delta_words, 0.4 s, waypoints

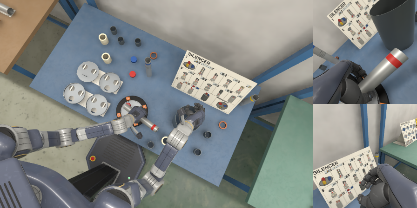R 181 924 159, -9 77 64, 99 0 14, 21, tips 15 29 124, 21 65 125, 4 65 125, -12 65 121, -28 68 109. L -83 1132 124, 0 100 -7, -66 -5 -75, 29, tips 16 -26 124, 21 -70 125, 4 -70 125, -13 -68 122, -28 -66 109. Base. Camera 1260, 1 98 18, 100 -1 0

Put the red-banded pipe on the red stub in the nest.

R right 0 tipaway 0 open 1t500500500i500500500m500500500r500500500l500500500 L left 19 up 34 away 19 tipnear 12 cw 2 tipright 11 close 15t500466486i499521493m500511496r501505499l500499500 B500500500
